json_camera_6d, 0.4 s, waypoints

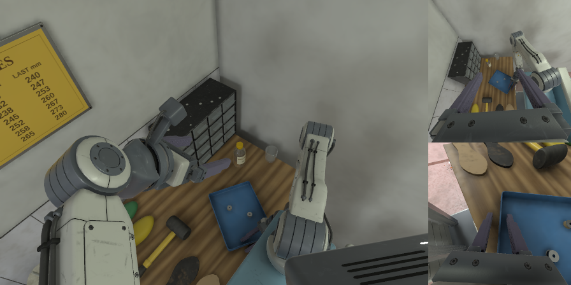R 126 404 1033, -64 64 43, -32 -73 60, 32. L -18 18 488, 46 -7 89, 81 45 -38, 80. Camera 1087, -6 -62 -78
{"right": {"position": [0.126, 0.404, 1.033], "rotation": [-0.700, -0.243, -0.672, -0.323, -0.732, 0.600], "gripper": 0.032}, "left": {"position": [-0.018, 0.018, 0.488], "rotation": [0.373, -0.890, -0.262, 0.807, 0.450, -0.383], "gripper": 0.080}}

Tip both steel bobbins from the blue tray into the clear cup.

{"right": {"position": [0.126, 0.404, 1.031], "rotation": [-0.700, -0.243, -0.672, -0.322, -0.732, 0.600], "gripper": 0.000}, "left": {"position": [-0.018, 0.018, 0.488], "rotation": [0.373, -0.890, -0.262, 0.807, 0.450, -0.383], "gripper": 0.080}}
